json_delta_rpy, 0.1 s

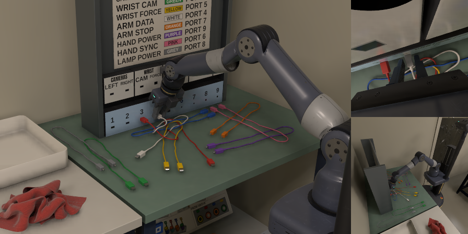R 771 64 39, 45 0 -89, -2 -100 -1, 25. Base. Camera -600 1120 795, 71 -58 -40, -63 -78 2

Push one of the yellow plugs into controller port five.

{"arm": {"position": {"x": -8.2, "y": 0.7, "z": 14.6}, "rotation": {"roll": 0.0, "pitch": 0.1, "yaw": 1.0}}}
